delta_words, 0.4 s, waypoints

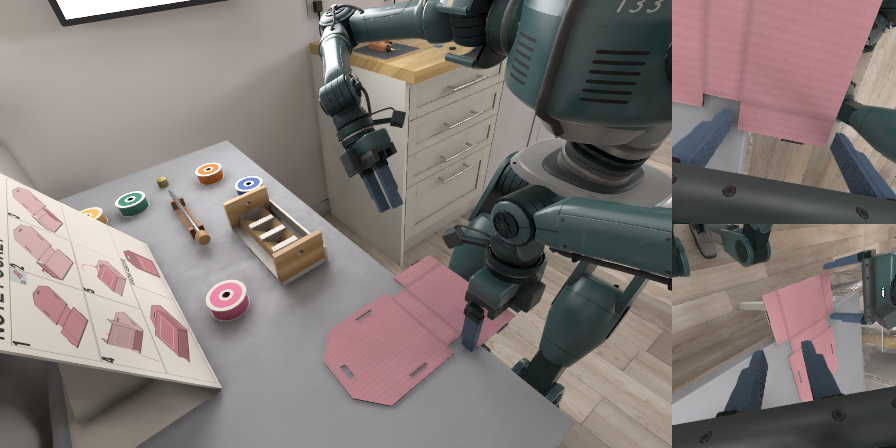R 61 399 545, 36 76 -54, 43 -65 -63, 36. L 201 498 351, -1 100 0, 81 1 58, 102. Camera 1293, -5 63 78, 100 9 0

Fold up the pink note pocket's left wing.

R right 0 L right 2 up 21 near 3 tipaway 0
